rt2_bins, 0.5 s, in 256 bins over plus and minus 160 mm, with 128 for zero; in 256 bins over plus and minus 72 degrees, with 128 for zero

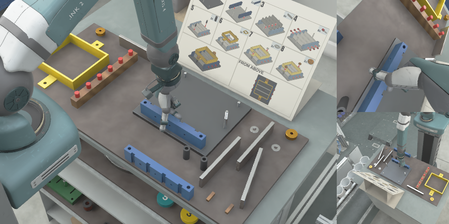R 480 -74 53, 4 -61 -80, 30 77 -57, 0, tips 75 41 109, 20 38 111, 6 40 64. Base. Camera -243 -621 1079, 52 42 -74, 63 -78 0

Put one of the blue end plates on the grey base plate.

0 128 126 140 128 128 128 255 128 128 128 128 128 128 128 128 128 128 128 128
